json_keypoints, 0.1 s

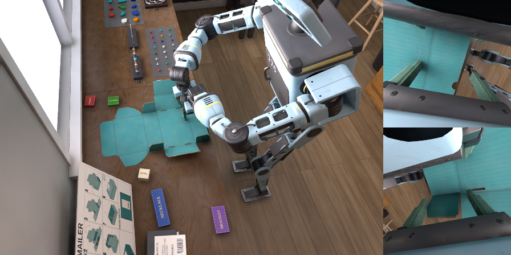R 435 -138 35, -25 3 -97, 97 2 -25, 85. L 417 -58 20, -7 -15 -99, -100 -3 7, 108. Base. Camera 663 831 1252, -14 -55 -82, -98 20 3
{"right": {"points": [464.9, -141.3, 150.6, 383.7, -139.1, 47.9, 485.3, -137.3, 21.3]}, "left": {"points": [424.8, -39.7, 138.1, 353.1, -59.7, 24.3, 480.4, -56.3, 15.1]}, "base": [0.0, 0.0, 0.000]}

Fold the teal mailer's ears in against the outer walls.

{"right": {"points": [495.2, -141.3, 158.3, 403.9, -139.4, 64.7, 501.1, -137.8, 27.7]}, "left": {"points": [431.9, -38.1, 119.4, 352.3, -57.6, 10.3, 481.1, -55.4, -6.7]}, "base": [0.2, 0.0, 0.000]}
